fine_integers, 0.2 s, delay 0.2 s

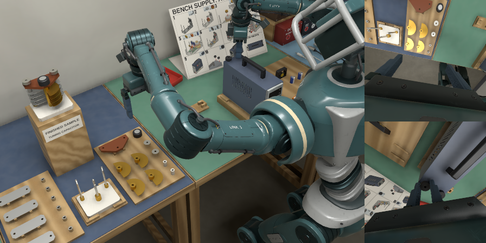R 489 -24 194, 1 1 -100, -75 66 0, 23. L 344 446 273, 0 0 -100, 0 -100 0, 110. Base. Camera -459 839 1001, 63 -40 -67, -57 -82 -4
48890,-2362,19370,-12924,28473,31,2325,34360,44562,27258,-31411,-28,-16,11000,0,0,0

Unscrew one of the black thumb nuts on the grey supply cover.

48881,-2361,19371,-21224,22967,-27,2035,34357,44564,27257,-31412,-28,-16,11000,0,-1,0
